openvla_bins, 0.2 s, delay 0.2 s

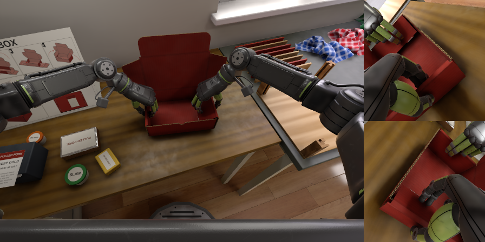R 98 -50 684, 7 53 85, -98 19 -4, 45, tips 16 14 124, 23 73 125, 6 75 125, -10 40 65, -22 39 59. L -131 -29 675, 0 53 85, -100 -5 3, 5, tips 15 -34 124, 23 -56 124, 7 -52 125, -10 -43 56, -22 -42 51. Base. Head 0 57. Camera 1407, 0 -54 -84

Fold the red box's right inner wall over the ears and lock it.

129 129 130 129 132 125 97 128 131 128 128 125 128 128 125 128 128 128 128 128 128 128 128 128 128 128 128 128 0 128 128 128 128 128 128 128 128 128 128 128 128 128 128 128 128 128 128 128 128
